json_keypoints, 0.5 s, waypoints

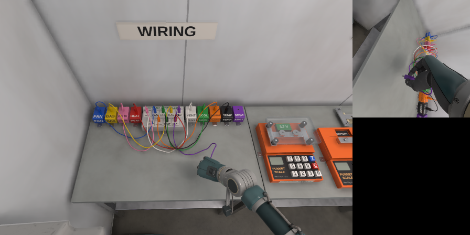R 385 -318 95, 42 -18 -89, 31 95 -5, 2, tips 17 35 124, 16 59 125, 7 45 62, -10 43 56, -22 42 51. Base. Camera 114 -176 910, 54 -2 -84, -2 -100 1
{"arm": {"points": [334.1, -296.5, 201.7, 381.0, -328.8, 95.5, 388.0, -307.8, 94.5], "thumb": [17.0, 34.5, 124.3], "index": [16.3, 58.6, 125.3], "middle": [6.7, 44.8, 62.3], "ring": [-10.3, 42.6, 56.2], "little": [-21.8, 41.7, 50.6]}, "base": [0.0, 0.0, 0.000]}

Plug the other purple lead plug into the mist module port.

{"arm": {"points": [313.2, -401.1, 147.4, 397.0, -439.4, 69.9, 396.0, -420.9, 62.3], "thumb": [17.9, 46.8, 120.3], "index": [18.2, 45.9, 120.6], "middle": [6.6, 44.8, 62.2], "ring": [-10.4, 42.9, 56.1], "little": [-21.1, 40.9, 51.2]}}
